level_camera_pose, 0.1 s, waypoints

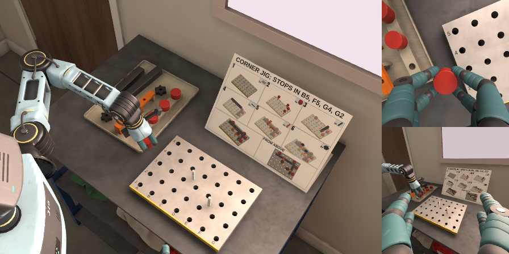R 13 872 278, 16 15 98, 99 2 -16, 112, tips 19 -66 131, 19 66 131, -19 66 131, -19 -66 131. L -140 1096 740, 19 97 13, 51 1 -86, 18, tips 19 17 130, 19 -17 130, -19 -17 130, -19 17 130. Base. Camera 1192, 0 81 59, 100 0 0
R503718320516515598599502484112t500500500i500500500m500500500r500500500 L465774435519597513551501414018t500500500i500500500m500500500r500500500 B500500500

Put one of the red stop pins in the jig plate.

R503718319516515598599502484112 L471772425520597510544501410003t499485494i500522490m500521490r500479490
